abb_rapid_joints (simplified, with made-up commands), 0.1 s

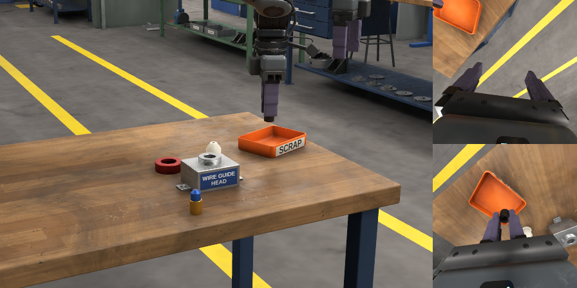R joints 24 21 -61 76 -61 -54 -99, 349 -98 95, -1 0 -100, 55 -83 0, 21. L joints 7 -3 -19 86 -2 -94 21, 453 98 202, 0 0 -100, 0 100 0, 94. Torso joints 786. Base. Camera 922 -1458 491, -44 85 -31, 89 46 0
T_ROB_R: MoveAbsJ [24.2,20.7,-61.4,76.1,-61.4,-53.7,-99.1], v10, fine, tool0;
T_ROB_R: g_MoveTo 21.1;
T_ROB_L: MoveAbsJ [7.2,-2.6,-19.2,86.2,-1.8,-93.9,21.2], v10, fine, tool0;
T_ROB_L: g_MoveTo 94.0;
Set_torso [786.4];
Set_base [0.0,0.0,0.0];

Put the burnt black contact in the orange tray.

T_ROB_R: MoveAbsJ [25.1,17.6,-64.5,70.5,-55.6,-52.4,-102.7], v300, fine, tool0;
T_ROB_R: g_MoveTo 0.0;
T_ROB_L: MoveAbsJ [7.2,-2.7,-19.2,86.2,-1.8,-93.9,21.2], v10, fine, tool0;
Set_base [-0.1,0.1,0.0];
